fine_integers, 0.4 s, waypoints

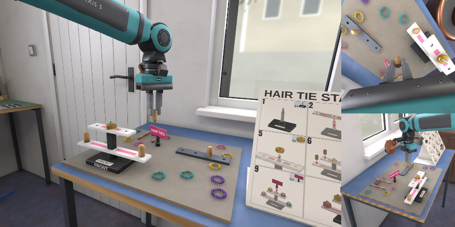R 636 -280 930, 1 -1 -100, -83 56 -1, 18. Camera 124 -531 1059, 91 35 -23, 36 -93 3
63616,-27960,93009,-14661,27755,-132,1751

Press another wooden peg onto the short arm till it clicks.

57104,-16037,94799,-14817,27708,3,40
